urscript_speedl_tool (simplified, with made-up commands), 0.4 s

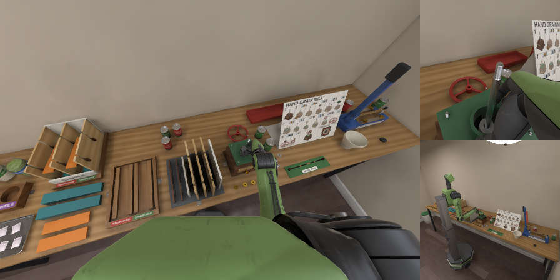R 188 663 354, -34 91 25, 59 0 81, 34, tips 15 13 124, 15 79 125, 6 46 62, -10 43 56. Base. Head 0 58. Camera 803, 0 85 53, 100 0 0

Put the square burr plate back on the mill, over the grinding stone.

speedl(in_tool([-0.010, 0.001, 0.021, 0.01, 0.01, 0.00]), a=5)
rq_move(204)
set_thumb([0.000, 0.000, 0.000])
set_index([0.000, 0.000, 0.000])
set_middle([0.000, 0.000, 0.000])
set_ring([0.000, 0.000, 0.000])
set_base([0.000, 0.000, 0.000])
set_head([0.00, 0.00])
